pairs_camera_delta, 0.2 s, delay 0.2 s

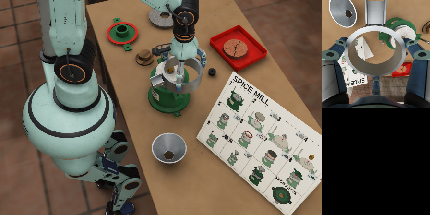R 69 -123 1293, 1 59 81, 18 -80 58, 126, tips 0 -74 147, 60 35 147, -60 35 147. Base. Camera 1275, 0 -58 -82

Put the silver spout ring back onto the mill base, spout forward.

position x=-27 y=-60 z=+73 rotation rx=+0.7 ry=-0.2 rz=+0.0 grip=-15 thumb thumb_x=+0 thumb_y=+23 thumb_z=+3 index index_x=-34 index_y=-19 index_z=+0 middle middle_x=+34 middle_y=-19 middle_z=+0 | base forward=+0 left=+0 turn_left=+0.0
